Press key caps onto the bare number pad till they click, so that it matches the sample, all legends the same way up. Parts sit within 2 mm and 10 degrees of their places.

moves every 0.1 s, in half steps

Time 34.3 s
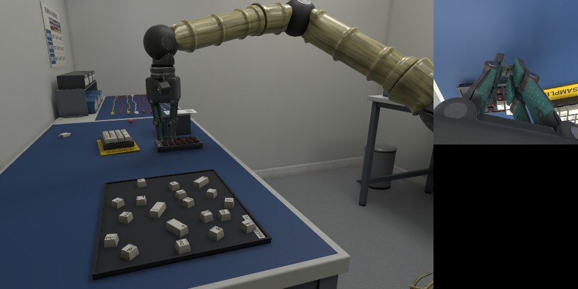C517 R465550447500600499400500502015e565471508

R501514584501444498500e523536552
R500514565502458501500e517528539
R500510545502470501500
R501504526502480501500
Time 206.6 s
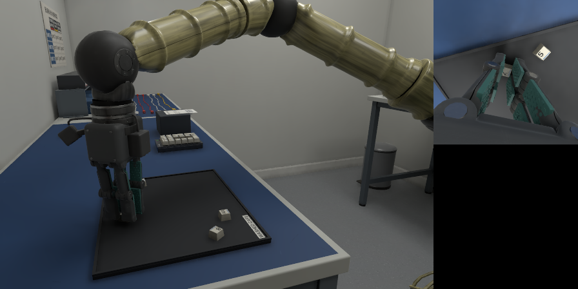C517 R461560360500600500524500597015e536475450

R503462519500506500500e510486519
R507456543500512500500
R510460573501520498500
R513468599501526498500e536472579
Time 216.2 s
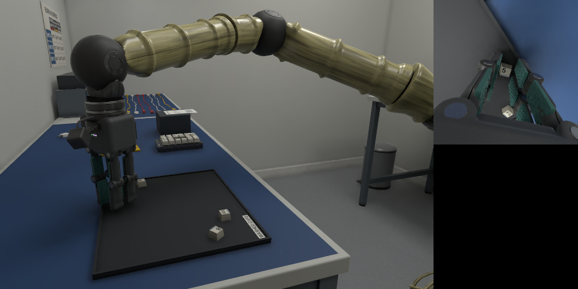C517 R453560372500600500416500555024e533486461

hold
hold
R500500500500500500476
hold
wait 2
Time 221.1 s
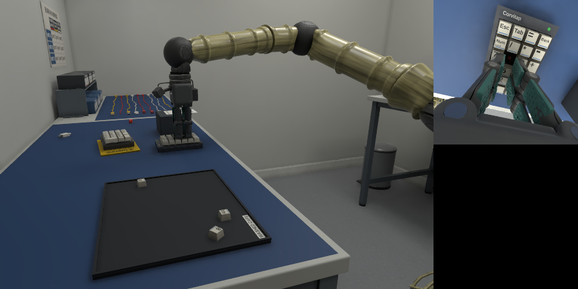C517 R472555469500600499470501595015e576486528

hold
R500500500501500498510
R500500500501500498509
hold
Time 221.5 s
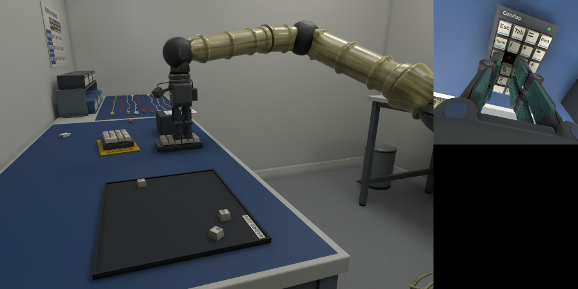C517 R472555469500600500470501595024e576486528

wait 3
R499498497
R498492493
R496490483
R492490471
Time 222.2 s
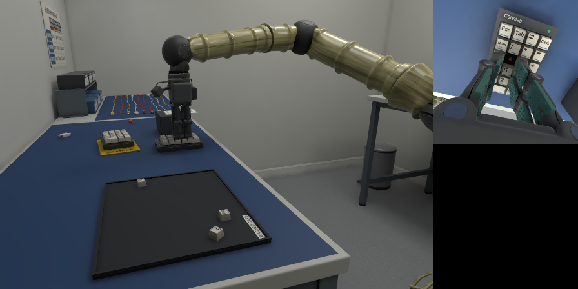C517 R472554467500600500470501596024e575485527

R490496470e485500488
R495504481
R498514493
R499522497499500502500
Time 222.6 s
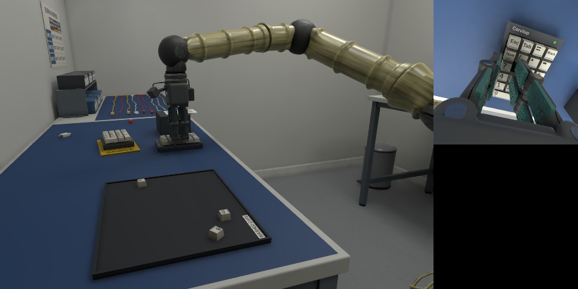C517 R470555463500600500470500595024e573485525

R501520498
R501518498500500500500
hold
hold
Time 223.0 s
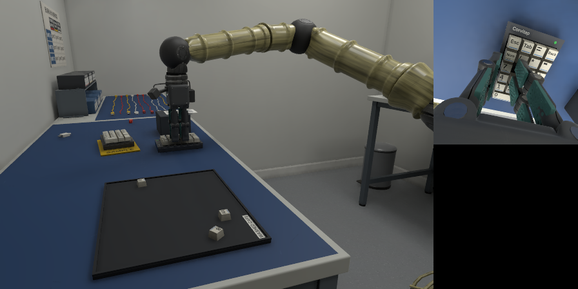C517 R470555463499600501471499596025e573485525

R501514498
R500506496
R503492486498498499500
R508476469498496499500
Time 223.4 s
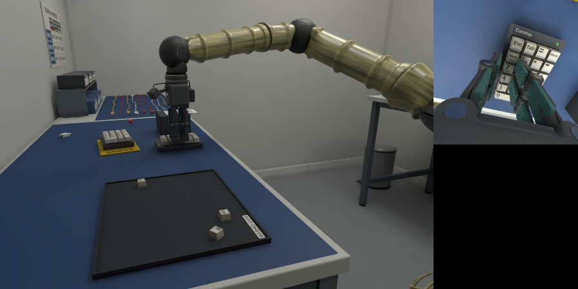C517 R471554461499600500470499595024e573485524

R517468436498490499500e489486483
R525474404498486499500e479482470
R530488385500482500500e473476459
R533496373500480500500e466476450
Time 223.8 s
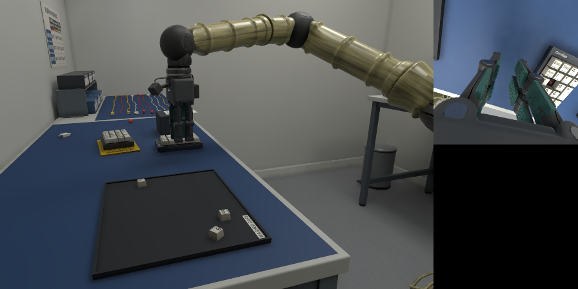C517 R476550439499600500459500591024e569480518

R535498368500480500500e462478444
R535500368498480499500e459480439
R535500368498480499500e459480435
R535500368498480499500e457482429
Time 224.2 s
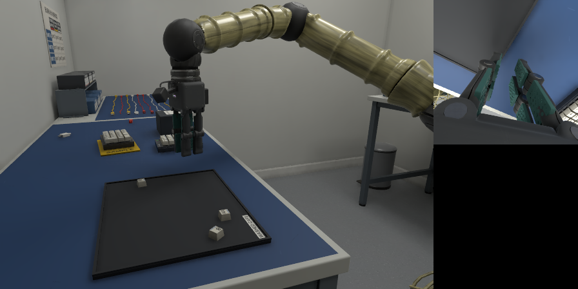C517 R483550410500600500445500584024e560475504

R536500366498480499500e457484423
R536502366500480500500e457486419
R535502368500480500500e457488412
R534504369498480499500e462490412
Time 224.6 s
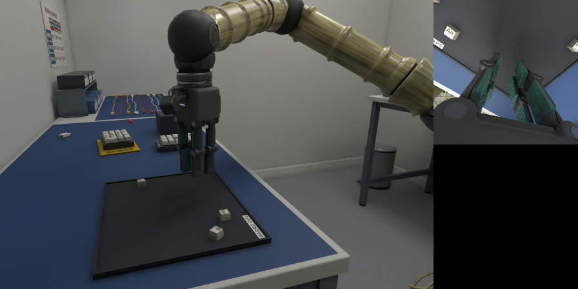C517 R490550384500600501434499575024e550471486

R534512374498482499500e462496410
R532518379498482499500e464500411
R528522397498484499500e471504422
R523522414497488501500e476508435
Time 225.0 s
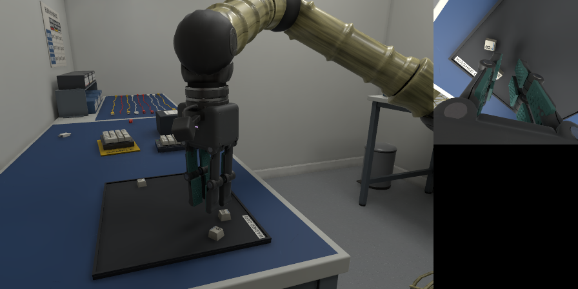C517 R497554356500600500424500565024e542471466

R516520438499492502500e483508450
R510514459500494500500e487508467
R505508476498496499500
R502504490
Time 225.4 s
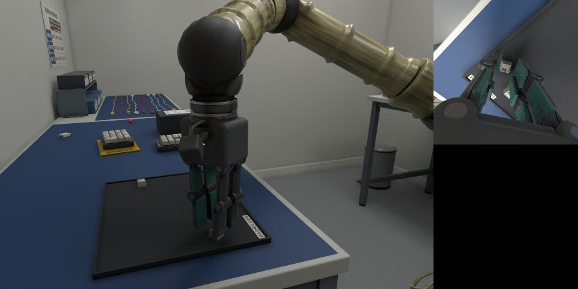C517 R499557348500600500421500562024e539472458

hold
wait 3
R502500501
hold
R499500502
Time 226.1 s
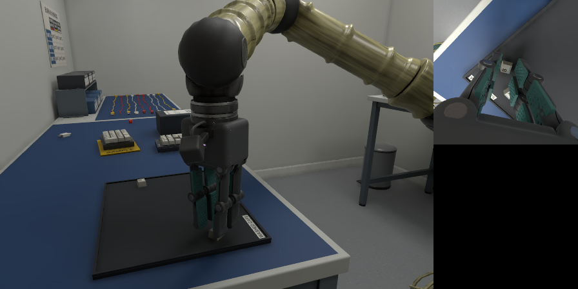C517 R499557348500600500421500562024e539472458

hold
hold
hold
R501506498
R501512498
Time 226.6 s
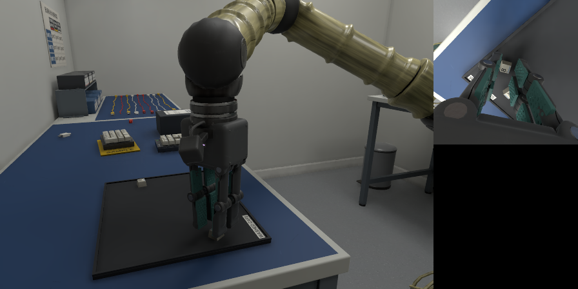C517 R499558348500600500421500562024e539473458

R500514500
R500510500
R502506501
hold
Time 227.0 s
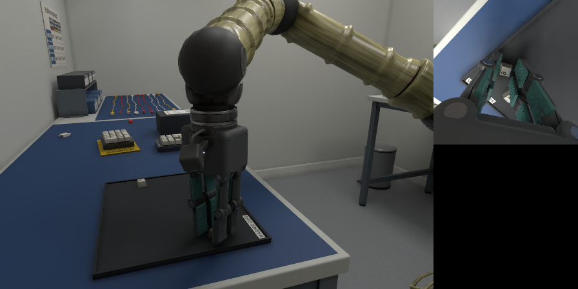C517 R499560348500600500421500562024e538473458

R500500500
hold
R500500500502498501476
hold
R501500498500500500500
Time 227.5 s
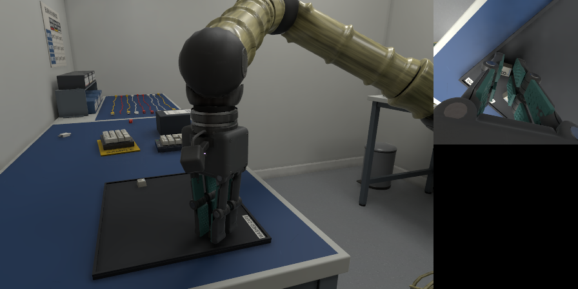C517 R499560348500600500421500561015e538473457

hold
R500500500
hold
R500498500
R500492500
R499484502
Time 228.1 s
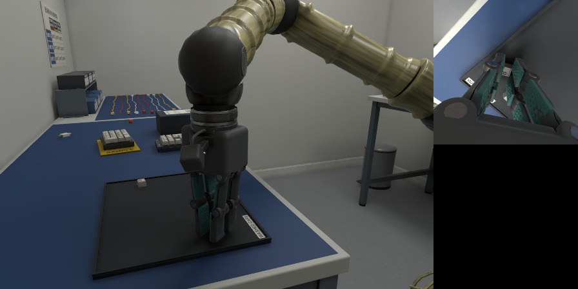C517 R499560348500600500421500561015e538473457

R497470512500506500500e508492514
R493458528500514500500
R484456556500530500500
R476462583500544500500e533474563
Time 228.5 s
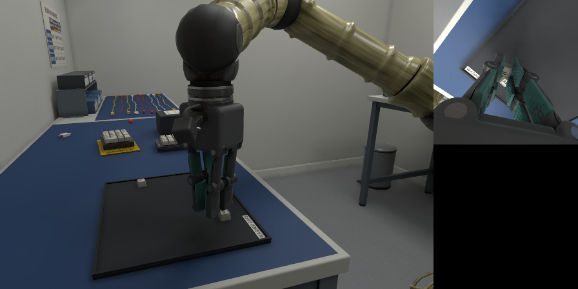C517 R498553352500600500426500568015e542469463

R472478603500554500500e535484576
R469492617500560500500e538488579
R468496621500564500500e540488578
R468496621500564500500e542490573
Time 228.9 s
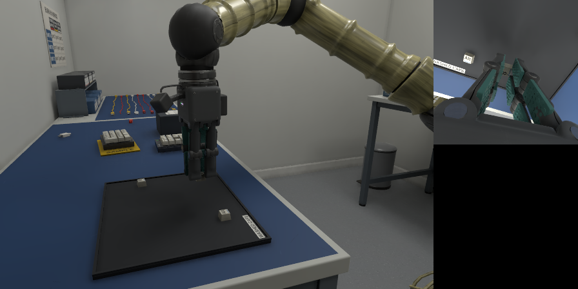C517 R491549379500600499467501595015e551466481

R468500621502564501500e540494567
R468500621503564499500e540496563
R466498620503562499500e539496558
R466500620502564501500e540498557
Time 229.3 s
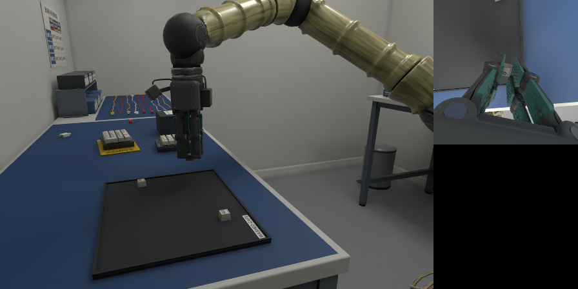C517 R484549406500600499516501599015e560465496

R468500621502564501500e540498552
R468498621500562500500e537500547
R468500619500562500500e534504544
R467500618502564501500e530504538
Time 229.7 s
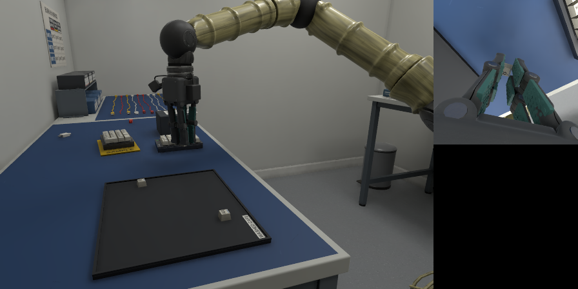C517 R477549433500600498561501580015e569466507

R467504616502562501500e526506532
R470508609502556501500e521508528
R474512593502548501500e515508523
R479514576503540499500e509508516
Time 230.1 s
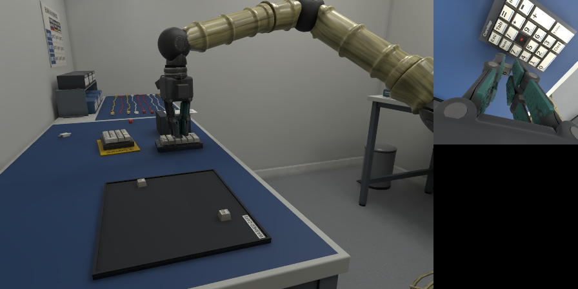C517 R471550455500600499587501550015e574468514

R484512556503530499500
R490510537502520501500
R495504519502512501500
R498500506
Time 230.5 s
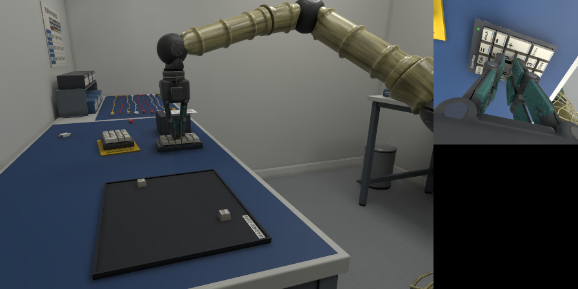C517 R468553467500600499595500530015e575469515

R498500499500502500500
hold
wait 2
R501498498
hold
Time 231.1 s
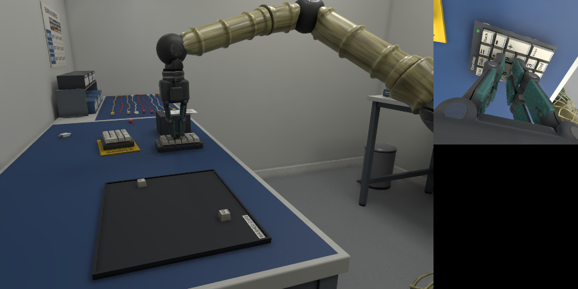C517 R468553467500600499596500529015e575469515

R501498498
R501498496
hold
hold
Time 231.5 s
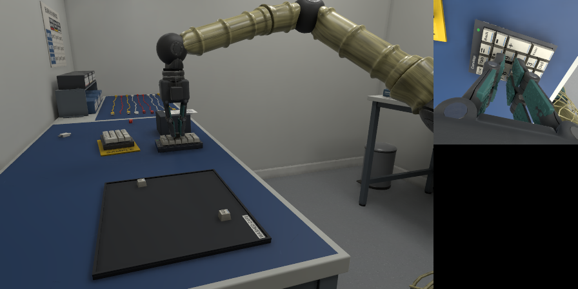C517 R468553467500600499596500529015e575468515

hold
R500506500
R500512500
R501512498
R501508498
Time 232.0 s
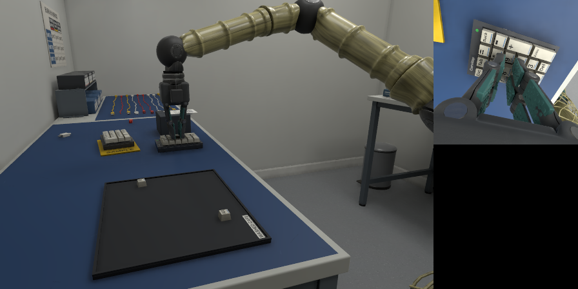C517 R468555467500600499596500529015e574469515

R501504498
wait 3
R500500500
R500502500
hold
hold
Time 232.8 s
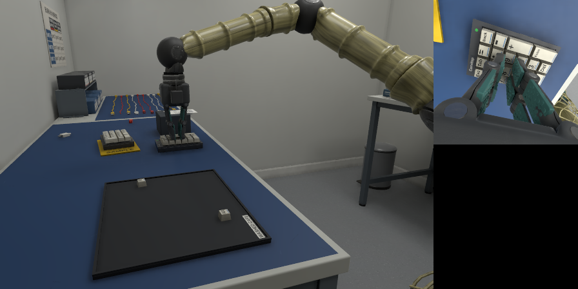C517 R468556467500600499596500529015e574469515

R500502500500500500510
R500502500500500500509
hold
hold
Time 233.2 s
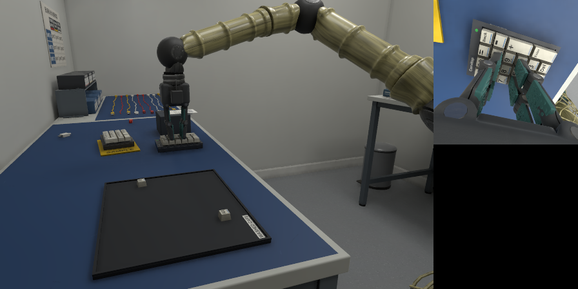C517 R468555467500600499596500529023e574469515

hold
hold
R499500497
R496494494
R491490486e490502492
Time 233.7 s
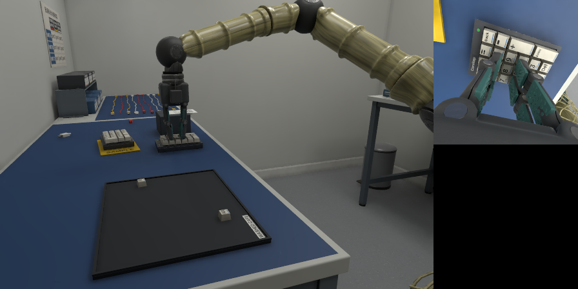C517 R467555466500600499596500529024e574469515

R484492476
R484498476
R489502483
R497510492
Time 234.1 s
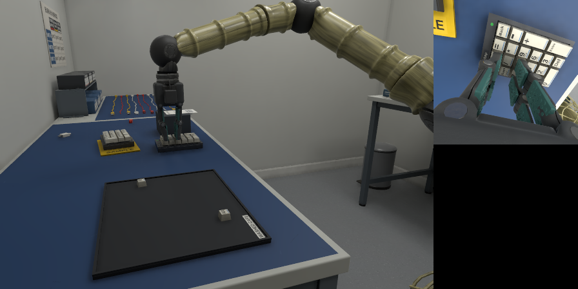C517 R465555462500600499596500529024e571469511

R501520498
R500522500
hold
hold
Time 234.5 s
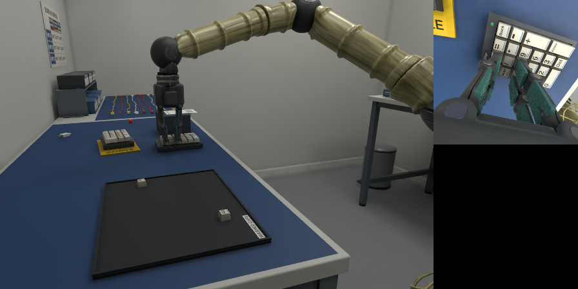C517 R465555462500600500596500529024e570469511

R502512501
R503500499
R508474490e509494504
R520444478e517480500
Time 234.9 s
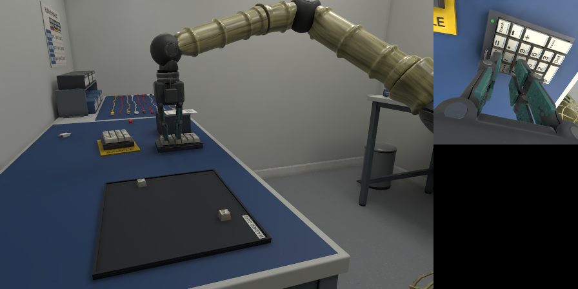C517 R466552461500600499596500529024e571468511

R539426455e526464495
R556426434e532454491
R567430417e534452485
R577436408e533452481
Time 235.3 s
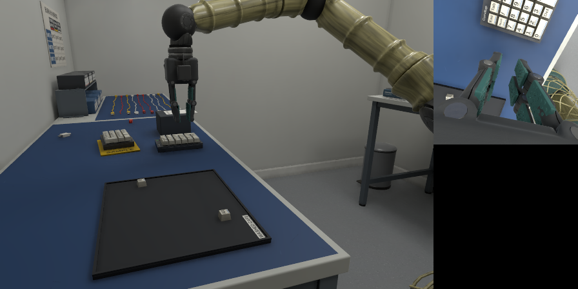C517 R476538448500600499596501529024e578459509

R580454405e530456479
R580474405e521460478
R580490405e516464476
R580496405e514466471
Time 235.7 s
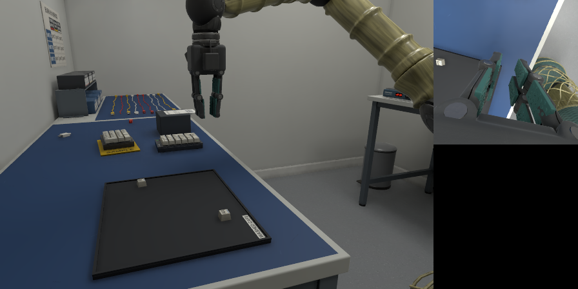C517 R496531424500600500596500529024e583450504

R578498406e511470468
R573500413e506472468
R564502424e505474470
R553500437e504478474
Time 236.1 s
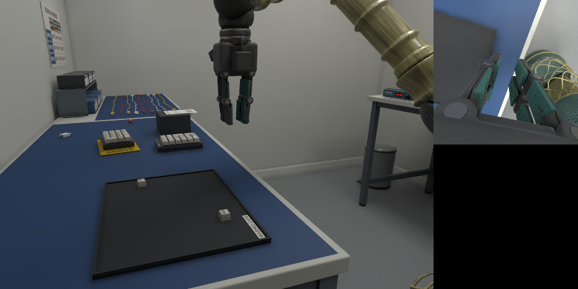C517 R511531407500600500596500530024e585443497

R538500453e502486479
R525500469e501490487
R515500482
R507500492
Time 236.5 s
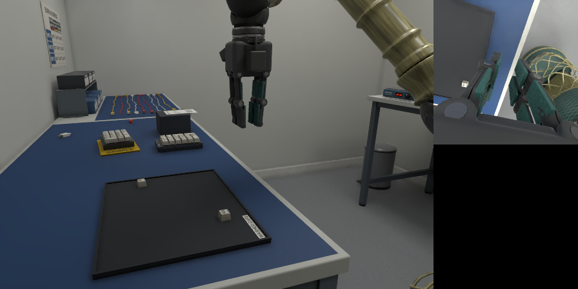C517 R516531401500600500596500530024e585440493

hold
hold
hold
R501500498
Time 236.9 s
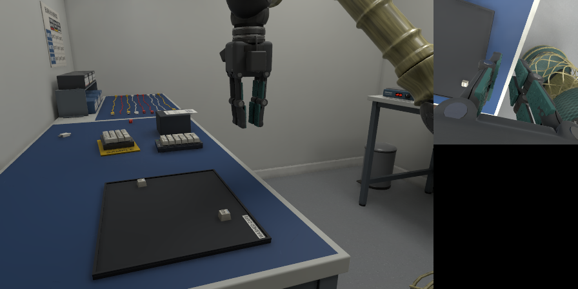C517 R516531400500600499596500530024e585440493

hold
hold
hold
hold
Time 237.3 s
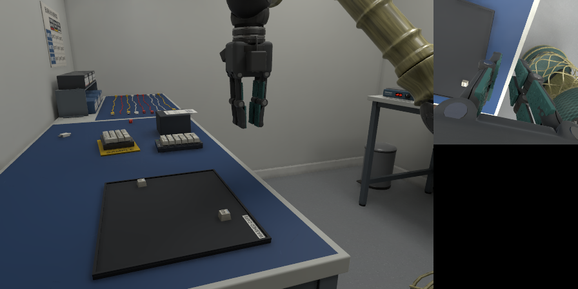C517 R516531400500600499596500530024e585440493

hold
hold
hold
hold
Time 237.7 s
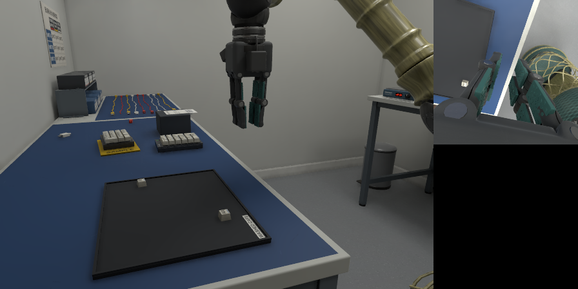C517 R516531400500600499596500530024e585440493

done
